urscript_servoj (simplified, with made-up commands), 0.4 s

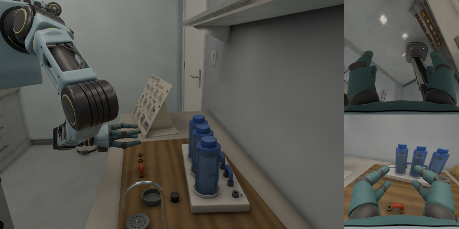R joints -21 60 -62 125 -71 -111 -154, 262 -358 169, 75 -66 -6, -65 -75 9, 48, tips 18 -32 131, 19 32 131, -19 32 131, -19 -32 131. L joints -24 130 27 103 -55 80 -63, 448 320 404, 0 0 -100, 0 -100 0, 112, tips 19 66 131, 19 -66 131, -19 -66 131, -19 66 131. Torso joints 832. Base. Camera -249 -842 470, 79 52 -32, 55 -84 0
right: servoj([-0.3678, 1.0459, -1.0828, 2.1753, -1.2325, -1.9376, -2.6863])
right: rq_move(145)
right: set_thumb([0.018, -0.032, 0.131])
right: set_index([0.019, 0.032, 0.131])
right: set_middle([-0.019, 0.032, 0.131])
right: set_ring([-0.019, -0.032, 0.131])
left: servoj([-0.4104, 2.2682, 0.4688, 1.7936, -0.9586, 1.4029, -1.0929])
left: rq_move(0)
left: set_thumb([0.019, 0.066, 0.131])
left: set_index([0.019, -0.066, 0.131])
left: set_middle([-0.019, -0.066, 0.131])
left: set_ring([-0.019, 0.066, 0.131])
set_torso([0.832])
set_base([0.000, 0.000, 0.0000])

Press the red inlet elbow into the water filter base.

right: servoj([-0.4140, 0.8650, -0.9399, 2.2018, -1.1481, -1.9996, -2.7857])
right: rq_move(174)
right: set_thumb([0.018, -0.027, 0.131])
right: set_index([0.019, 0.026, 0.130])
right: set_middle([-0.019, 0.026, 0.130])
right: set_ring([-0.019, -0.026, 0.131])
left: servoj([-0.4063, 2.2667, 0.4684, 1.7940, -0.9582, 1.4057, -1.0936])
set_base([0.000, 0.000, 0.0001])
